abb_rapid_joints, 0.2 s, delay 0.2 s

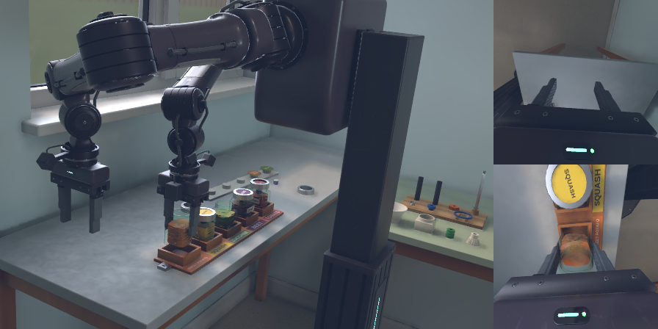R joints 79 -18 -114 86 -69 -9 105, 270 142 904, 0 0 -100, -100 0 0, 56. L joints 63 83 -82 116 -74 -11 32, 353 368 967, 0 0 -100, 100 0 0, 68. Torso joints 854. Base. Camera -394 1101 1421, 45 -84 -29, -87 -49 9
T_ROB_R: MoveAbsJ [79.1,-18.1,-114.2,86.5,-68.7,-9.3,104.9], vmax, fine, tool0;
T_ROB_R: g_MoveTo 55.7;
T_ROB_L: MoveAbsJ [63.0,82.6,-82.2,116.5,-74.4,-11.3,31.9], vmax, fine, tool0;
T_ROB_L: g_MoveTo 67.7;
Set_torso [853.6];
Set_base [0.0,0.0,0.0];

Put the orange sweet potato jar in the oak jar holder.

T_ROB_R: MoveAbsJ [74.5,-17.8,-115.1,83.0,-68.3,-12.5,101.5], vmax, fine, tool0;
T_ROB_R: g_MoveTo 44.7;
T_ROB_L: MoveAbsJ [63.1,82.7,-82.1,116.6,-74.5,-11.2,32.0], vmax, fine, tool0;
Set_torso [852.7];
